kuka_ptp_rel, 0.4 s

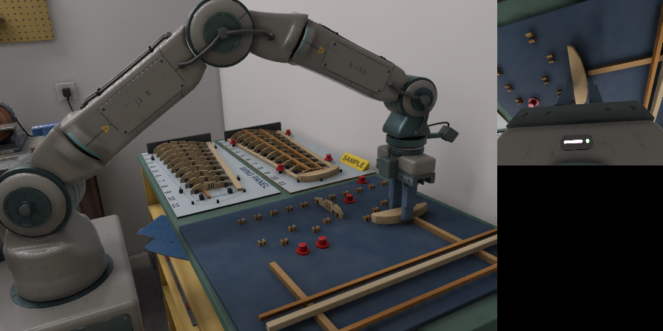R joints 14 48 3 70 -2 62 -5, 680 -140 31, 0 0 -100, -12 -99 0, 26. Torso joints 511. Base. Camera 161 -663 387, 34 88 -34, 92 -39 -7

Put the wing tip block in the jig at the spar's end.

PTP_REL {A1 -1.11, A2 -6.08, A3 0.15, A4 4.28, A5 0.14, A6 1.79, A7 1.05}
GRIP(0.0)
